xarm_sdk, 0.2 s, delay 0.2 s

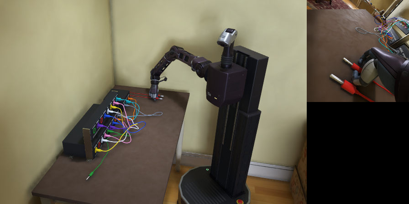R 207 -535 -2, -8 7 -99, 67 75 -1, 14, tips 14 21 90, 14 58 92, 5 37 62, -8 34 56, -18 33 50. Base. Camera 1142 1182 1054, -41 -77 -48, -89 46 1
arm.set_servo_cartesian([206.7, -535.1, -1.8, -179.7, -6.0, 138.2])
arm.set_gripper_position(150)
arm.move_thumb(14.3, 20.6, 90.4)
arm.move_index(14.1, 57.9, 91.6)
arm.move_middle(5.4, 36.9, 62.2)
arm.move_ring(-8.3, 34.0, 55.5)
arm.move_little(-17.6, 33.2, 49.7)
base.move(0.0, 0.0, 0.0)

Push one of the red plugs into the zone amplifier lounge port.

arm.set_servo_cartesian([205.3, -536.9, -2.0, -179.7, -6.0, 138.1])
arm.set_gripper_position(18)
arm.move_thumb(14.3, 28.4, 90.6)
arm.move_index(14.3, 50.6, 91.8)
arm.move_middle(5.5, 36.8, 61.5)
arm.move_ring(-8.3, 34.1, 54.9)
arm.move_little(-17.4, 33.3, 49.8)
base.move(0.2, 0.1, 0.0)
